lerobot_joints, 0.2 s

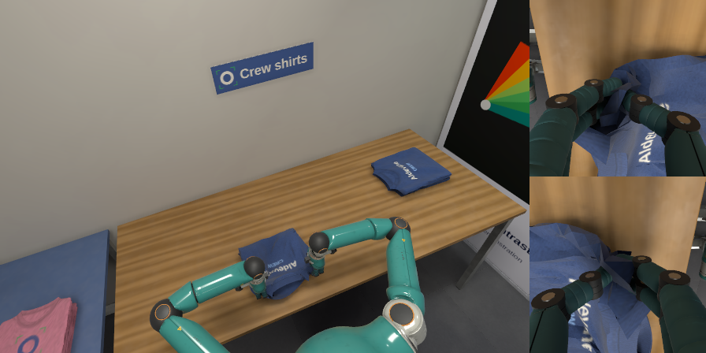R joints 107 63 -60 126 88 -96 -93, 442 -120 86, 17 1 -99, -99 0 -17, 0, tips 0 -12 144, 12 4 147, -12 6 145. L joints 120 66 -76 126 -88 86 87, 443 118 89, 18 0 -98, 98 -1 18, 0, tips 0 8 143, 12 -4 147, -12 -8 143. Torso joints 361. Base. Camera -124 170 1185, 72 -18 -67, -34 -93 -11
{"right_j1.pos": 106.8, "right_j2.pos": 63.2, "right_j3.pos": -59.8, "right_j4.pos": 125.9, "right_j5.pos": 88.1, "right_j6.pos": -96.5, "right_j7.pos": -93.4, "right_grip.pos": 0, "right_thumb_x.pos": 0.0, "right_thumb_y.pos": -11.7, "right_thumb_z.pos": 144.0, "right_index_x.pos": 11.5, "right_index_y.pos": 4.4, "right_index_z.pos": 146.7, "right_middle_x.pos": -11.5, "right_middle_y.pos": 6.2, "right_middle_z.pos": 144.9, "left_j1.pos": 120.3, "left_j2.pos": 66.5, "left_j3.pos": -75.9, "left_j4.pos": 126.0, "left_j5.pos": -88.1, "left_j6.pos": 86.3, "left_j7.pos": 86.7, "left_grip.pos": 0, "left_thumb_x.pos": 0.0, "left_thumb_y.pos": 8.2, "left_thumb_z.pos": 143.5, "left_index_x.pos": 11.5, "left_index_y.pos": -4.0, "left_index_z.pos": 146.6, "left_middle_x.pos": -11.5, "left_middle_y.pos": -8.0, "left_middle_z.pos": 143.2, "t1.pos": 360.6, "forward.pos": 0.0, "left.pos": 0.0, "turn_left.pos": 0.0}

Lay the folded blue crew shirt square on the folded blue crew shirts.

{"right_j1.pos": 106.9, "right_j2.pos": 63.3, "right_j3.pos": -59.6, "right_j4.pos": 125.9, "right_j5.pos": 88.2, "right_j6.pos": -96.6, "right_j7.pos": -93.4, "right_grip.pos": 0, "right_thumb_x.pos": 0.0, "right_thumb_y.pos": 17.7, "right_thumb_z.pos": 126.5, "right_index_x.pos": 11.5, "right_index_y.pos": -21.1, "right_index_z.pos": 131.3, "right_middle_x.pos": -11.5, "right_middle_y.pos": -14.4, "right_middle_z.pos": 133.1, "left_j1.pos": 120.4, "left_j2.pos": 66.5, "left_j3.pos": -75.8, "left_j4.pos": 125.8, "left_j5.pos": -87.9, "left_j6.pos": 86.4, "left_j7.pos": 86.4, "left_grip.pos": 0, "left_thumb_x.pos": 0.0, "left_thumb_y.pos": -18.8, "left_thumb_z.pos": 125.9, "left_index_x.pos": 11.5, "left_index_y.pos": 22.0, "left_index_z.pos": 131.6, "left_middle_x.pos": -11.5, "left_middle_y.pos": 7.2, "left_middle_z.pos": 135.5, "t1.pos": 360.6, "forward.pos": 0.0, "left.pos": 0.0, "turn_left.pos": 0.0}
